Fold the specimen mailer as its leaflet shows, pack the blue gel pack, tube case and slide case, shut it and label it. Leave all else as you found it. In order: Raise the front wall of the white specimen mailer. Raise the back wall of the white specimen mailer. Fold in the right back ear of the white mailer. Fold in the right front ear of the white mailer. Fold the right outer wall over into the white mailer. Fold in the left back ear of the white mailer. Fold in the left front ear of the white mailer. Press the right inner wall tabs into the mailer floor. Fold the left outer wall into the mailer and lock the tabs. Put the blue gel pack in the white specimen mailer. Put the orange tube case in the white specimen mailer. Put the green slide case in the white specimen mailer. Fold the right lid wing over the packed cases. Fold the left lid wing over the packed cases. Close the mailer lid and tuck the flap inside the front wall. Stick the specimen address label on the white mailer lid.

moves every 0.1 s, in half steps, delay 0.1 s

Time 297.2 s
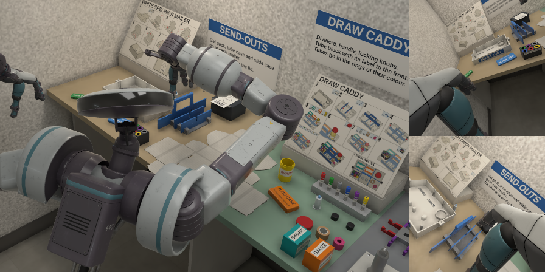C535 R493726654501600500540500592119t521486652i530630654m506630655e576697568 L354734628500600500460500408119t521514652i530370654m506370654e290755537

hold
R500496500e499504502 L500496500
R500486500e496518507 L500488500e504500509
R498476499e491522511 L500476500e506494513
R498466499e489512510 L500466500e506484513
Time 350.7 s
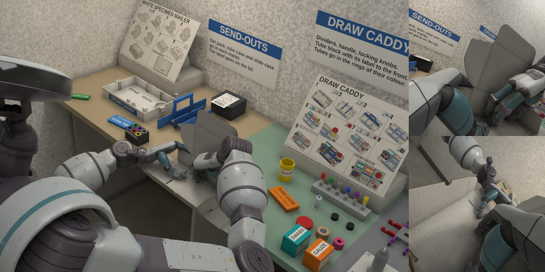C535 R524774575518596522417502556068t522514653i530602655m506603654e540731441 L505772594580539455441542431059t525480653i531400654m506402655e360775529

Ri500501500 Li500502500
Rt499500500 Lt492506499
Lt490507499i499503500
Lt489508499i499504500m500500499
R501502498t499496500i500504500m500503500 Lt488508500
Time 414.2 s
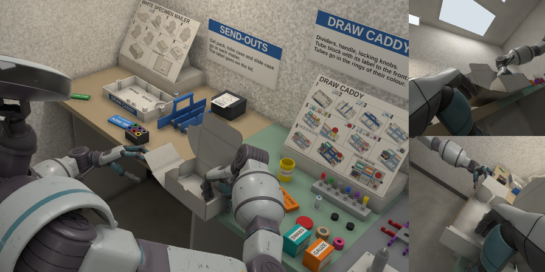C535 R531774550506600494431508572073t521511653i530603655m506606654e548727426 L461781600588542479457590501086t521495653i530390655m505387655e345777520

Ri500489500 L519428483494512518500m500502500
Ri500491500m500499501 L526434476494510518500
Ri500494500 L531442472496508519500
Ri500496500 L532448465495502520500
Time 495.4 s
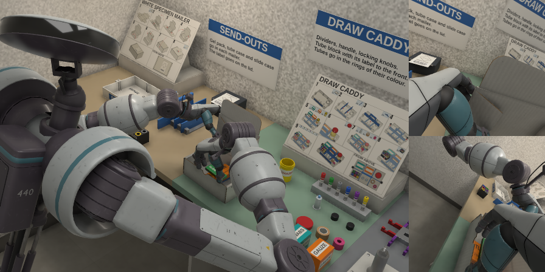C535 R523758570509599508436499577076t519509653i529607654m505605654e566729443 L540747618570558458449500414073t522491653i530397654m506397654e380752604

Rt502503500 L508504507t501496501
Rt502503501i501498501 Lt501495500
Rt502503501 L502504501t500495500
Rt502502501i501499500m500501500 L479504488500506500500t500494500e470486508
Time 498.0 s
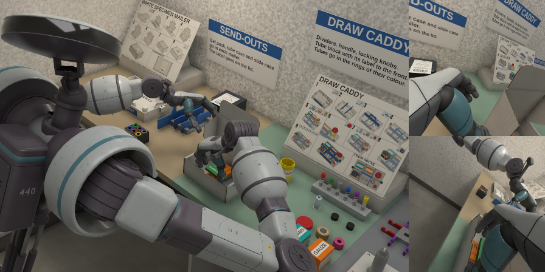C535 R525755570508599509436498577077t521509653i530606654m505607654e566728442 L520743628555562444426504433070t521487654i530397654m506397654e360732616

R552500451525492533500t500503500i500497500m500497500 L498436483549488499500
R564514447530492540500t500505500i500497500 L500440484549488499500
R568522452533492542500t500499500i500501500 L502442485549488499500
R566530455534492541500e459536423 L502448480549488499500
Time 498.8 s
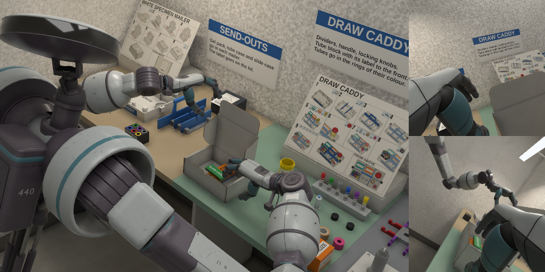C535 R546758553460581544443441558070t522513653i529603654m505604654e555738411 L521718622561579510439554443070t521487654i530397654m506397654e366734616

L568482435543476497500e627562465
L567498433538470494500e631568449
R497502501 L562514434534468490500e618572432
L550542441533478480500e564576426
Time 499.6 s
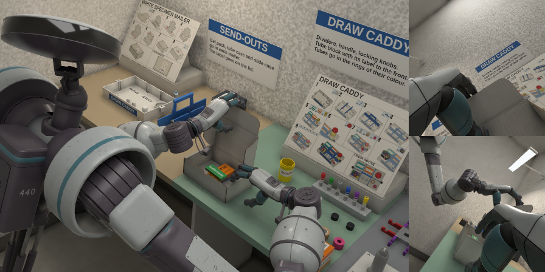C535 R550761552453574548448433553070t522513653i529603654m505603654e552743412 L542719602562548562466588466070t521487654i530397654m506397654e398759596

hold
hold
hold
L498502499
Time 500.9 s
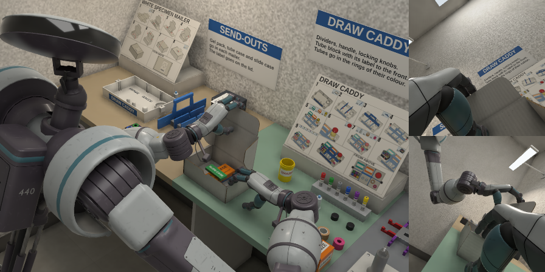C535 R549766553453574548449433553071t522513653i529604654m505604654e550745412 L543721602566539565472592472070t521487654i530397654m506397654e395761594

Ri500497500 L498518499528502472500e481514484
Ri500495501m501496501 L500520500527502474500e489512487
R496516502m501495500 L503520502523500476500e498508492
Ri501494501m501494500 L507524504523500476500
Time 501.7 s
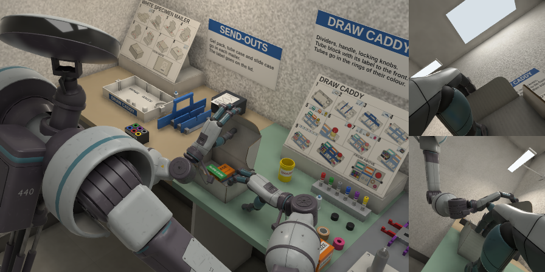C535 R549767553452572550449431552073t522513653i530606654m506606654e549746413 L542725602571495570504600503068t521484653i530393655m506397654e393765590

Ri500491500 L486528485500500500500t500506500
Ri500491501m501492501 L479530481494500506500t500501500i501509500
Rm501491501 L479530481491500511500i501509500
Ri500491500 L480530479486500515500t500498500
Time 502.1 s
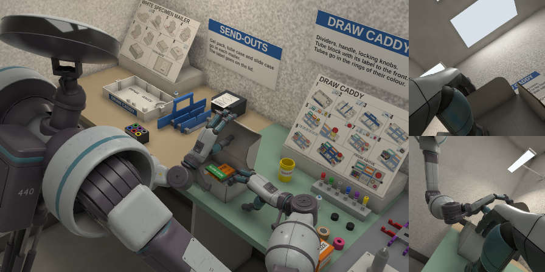C535 R549767553452572550450431552072t522513653i530605654m506605654e549747413 L539730598572493569506600505073t522489653i530395655m506397654e389766588

Ri500490500 L482530480483500518500i500507499
Rm500491499 L483528485478498522500i500505499e471512483
L487526490475498527500e475508488
L491524495470500531500e483506490
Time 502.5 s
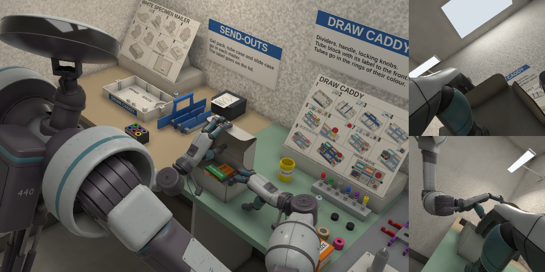C535 R549766553452572550450431552071t522513653i530604655m506604655e549747413 L534736594571510569493600493071t522488653i531397654m506396654e383769584

L496520500467500532500e494504494
L501518503467500532500i499506500m500502500e506500501
Ri501490499 L505516507470500531500e516494509
Rm501491499 L510516511475500527500m500505500e522492513
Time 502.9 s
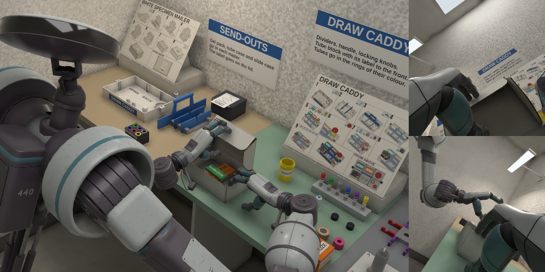C535 R549766553452572550450431552070t522513653i530604655m506604655e549747413 L532740592566539564472592472072t522488653i530398654m506393655e381770583

L512514512481500521500m500505500e522492513
R499520502 L509510508488500512500i500502501
Ri500491500 Li500500501
Li500499501
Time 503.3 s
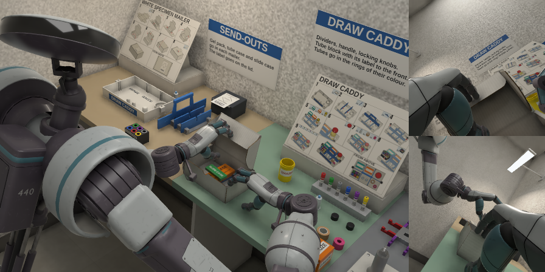C535 R549766553452572550450431552070t522513653i530603654m506603654e549747413 L534743593559556558460583461068t522488653i530402654m506397655e385768586

Li500499500
Li500498500
L500494500496500502500m499500500
Rm499492499 L486464487489500510500i500498500
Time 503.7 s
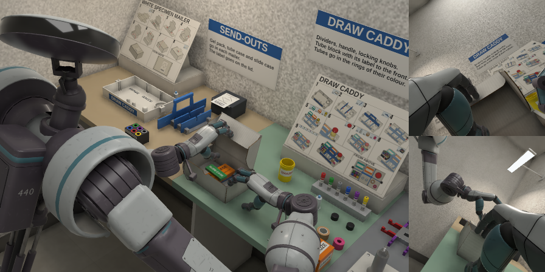C535 R549766553452572550450431552070t522513653i530603654m506603654e549747413 L533743593559557557460582460068t522488653i530400655m506399655e385768585

L475430476482500519500m500499500e538482522
Ri499491500m499493500 L479406481472498528500i500498500e577468535
Rm500493500 L494404494465500535500t500498500i500501500m500503500e614456539
L512422512463500539500t500494500i500505500m500505500e628450535
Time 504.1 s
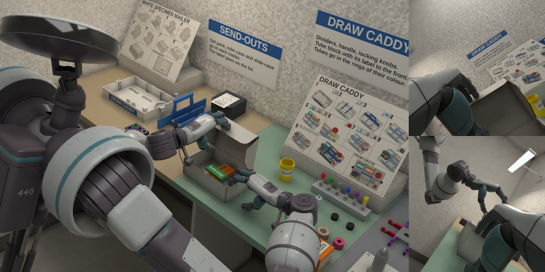C535 R549766553452572550449431551069t522513653i530603654m505603654e549747413 L529731589551570550451571450069t522488653i530398655m506398655e393765590

L524442526463500539500t500491500i500509500m500505500e628444531
L529452533463500539500t500495500i500505500m500505500e623438523
L533454535463500539500t500496500i500505500m500505500e619434519
L538456538462500538500t500497500i500503500e615426514
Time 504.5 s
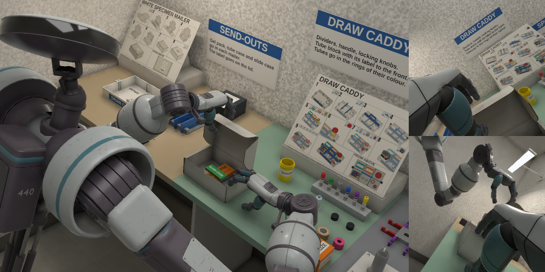C535 R549766553452572550449431551070t522513653i530603655m505603654e549747413 L531718592528592528434540436056t522481653i530405655m506404655e419753596

L546468541462500538500t499496500e593412527
L556498547464500537500t500499500i500503499e559402546
L559526550470500531500t500495499i500505499m500503499e532410549
L537526536483500518500t500499500i500501500m500501500e512450530
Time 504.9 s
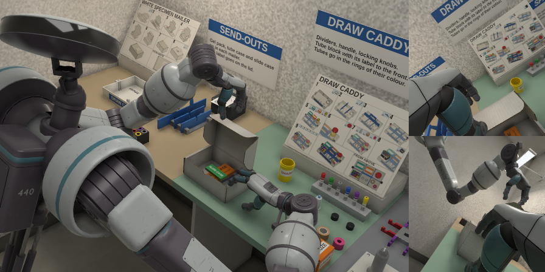C535 R549766553452572550449431551070t522513653i529603655m505603654e549746413 L539712599501600501428501430049t521478653i530408655m506407655e439735602

Ri501491500m501493500 L514512515i500498500e500484512
hold
Lm500499500
hold
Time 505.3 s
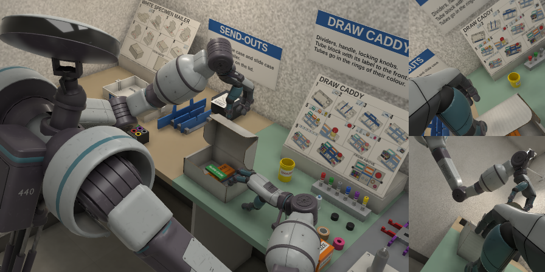C535 R549766553452572550449431551070t522513653i530603655m506603655e549747413 L543715603492599493429490431048t522476653i530408655m506408654e441728606

hold
L504504505
Ri499490500
hold
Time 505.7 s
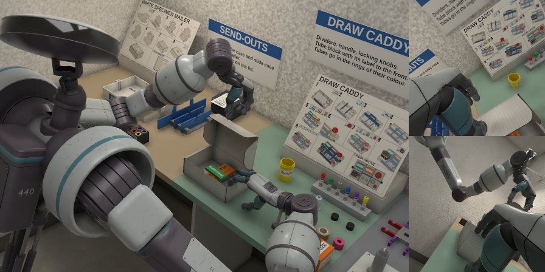C535 R549766553452572550449431551070t522513653i530603655m506604655e549747413 L544715603493600493429490431049t521477653i530408654m506408654e440728606

Rm500492499 L503502502
hold
Rm499492499
L499512497e493500505
L494528487e476500514
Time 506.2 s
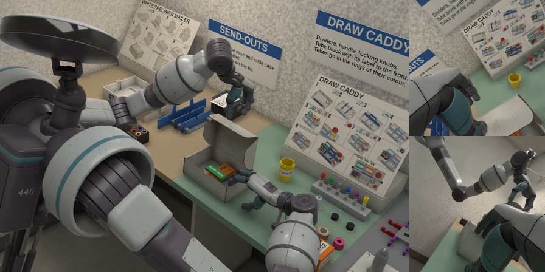C535 R549766553452572550449431551070t522513653i530603655m506603654e549747413 L544715603493600493429490431049t521477653i530408654m506408654e440728606

Rm500493500 L484536477499502502500e465498521
L473532470e458496524
L466528466e455494525
L465532468498500499500e455494525
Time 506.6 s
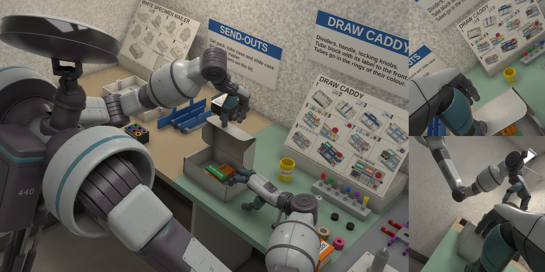C535 R549766553452572550449431551070t522513653i530603655m505603654e549747413 L539722598492599493428490431048t521476653i530407654m506408654e434728610

Rm501493500 L469536470e455494525
L471540471e459492522
L472536472503500495500i500501500e458498517
L475532476513500486500e451514508
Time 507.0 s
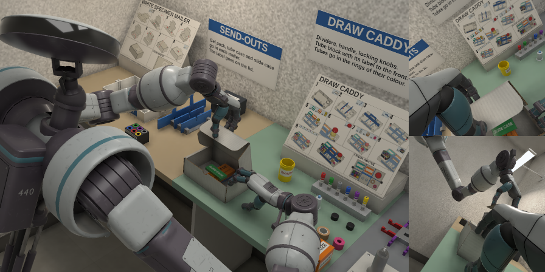C535 R549766553452572550449431551070t522513653i530603655m506604655e549747413 L532728591494600494428491431049t521477653i530407654m506407654e424726615

L476530477519500479500t500499499m500501500e448526502
L478530478523500476500
L482526483517500482500i500502500
L492514493t500499500i500501500
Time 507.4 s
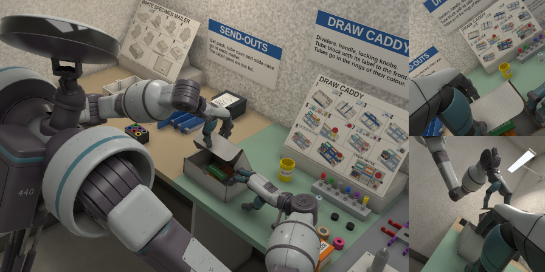C535 R549766553452572550449431551070t522513653i530603655m506604655e549747413 L527734586509599508428512431049t521477653i530407655m506407654e414730616

Ri501490499 L502506501501500498500t500496500i500503500m500502500
Rm500492499 Lt500495500i500504500
Lt500494500
Ri500490500 Lt500495500i500504500m500502500
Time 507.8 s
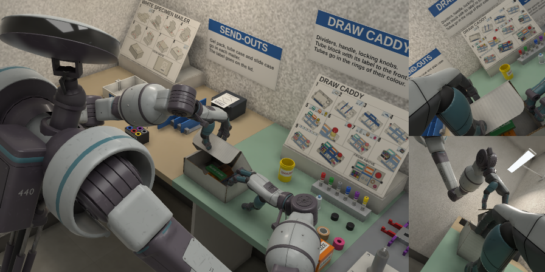C535 R549766553452572550449431551070t522513653i530603654m506603654e549747413 L526735586511599510429515431045t522474653i530409655m506408654e411732616

Lm500503500
hold
Rm500493500 L502504501t500499500
L496516495510500492500t500500499i500501500m500501500
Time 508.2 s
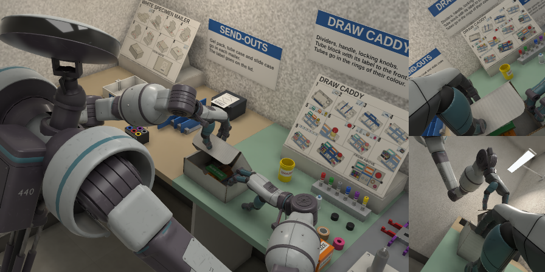C535 R549766553452572550449431551070t522513653i530603654m506603654e549747413 L527735586511599510429515431041t521472653i530410655m506410655e411732616

L488528488517500482500t500501500
Ri499490500 L485540486523500476500
L486546487524500475500
L493554492523500476500e445530487
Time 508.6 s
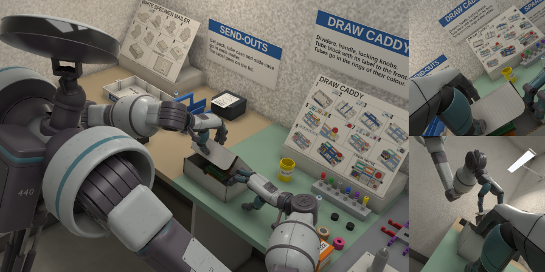C535 R549766553452572550449431551070t522513653i530603655m506603654e549747413 L524740584524594523432533434042t521473653i530411655m506411655e405736615

L499556497519500479500t500501500i500500499m500499500e451528485
L499548497514500485500e461524487
L494536494508500491500
L494522494501500498500
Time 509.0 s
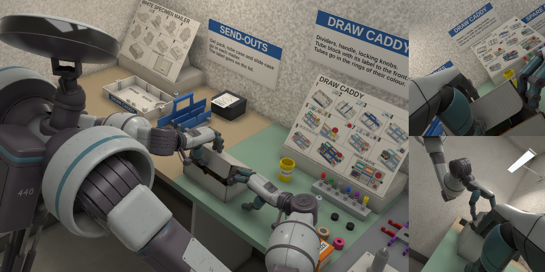C535 R549766553452572550449431551070t522513653i529603655m506603655e549747413 L524749583536587534438549440044t521474653i530410654m506409655e395742612

L494518494493500508500
R505504496 L490516489488500512500
R513482486e518474485 L486514485488500512500
R523464476m500493499 L486518485492500509500i500501500
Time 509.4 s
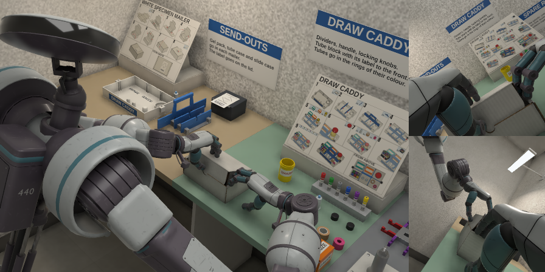C535 R549766552452573549449431552068t522513653i529600655m506602655e549746413 L521752581532590530435544437046t521474653i530409654m506408655e394743611

R533452468i501495499 L486524485494500506500t500502500i500499500m500501499
R535450465i501505500m500503500 L486528487
R531454467i500509500m500506500 L489528491e488504497
R519470479 L496528495
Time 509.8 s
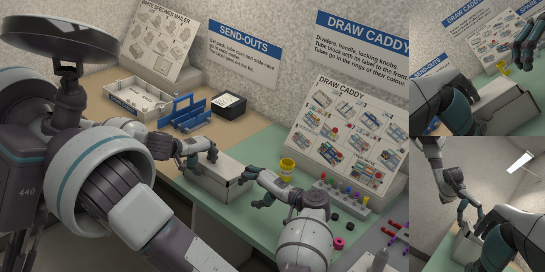C535 R556756545453574549448433553064t522513653i530596654m506598654e553740408 L518757578529592527434540436048t521476653i530408654m506406654e393745610

R510490492m500504500 L498528499
Ri500502500 L500522500m500503500
Lm500504500
hold
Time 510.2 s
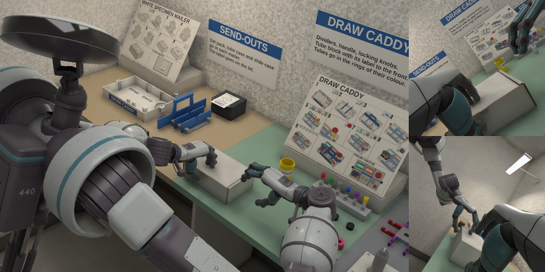C535 R558753543453574548448433553069t522513653i530603654m506603654e554737406 L518761577529592527434540436048t521476653i530408654m506407654e391746609

hold
L498482496
L492460493
L492446490m501500500e516484512
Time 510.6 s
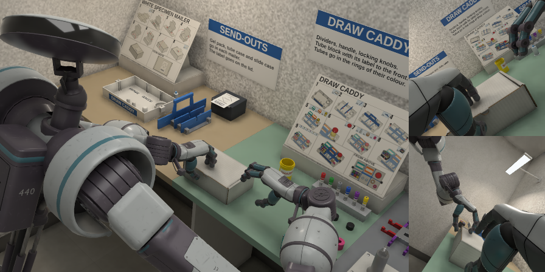C535 R558753543453574548448433553070t522513653i530603654m506603654e554737406 L517759577529592527434539436047t521476653i530408654m506409654e391746609

L493450500t500499500m500502500
L499464546503496499500t500496500i500504500m500504500
L503484594506490497500e470470524
R499502502 L504490620507486495500t500496500e459466527
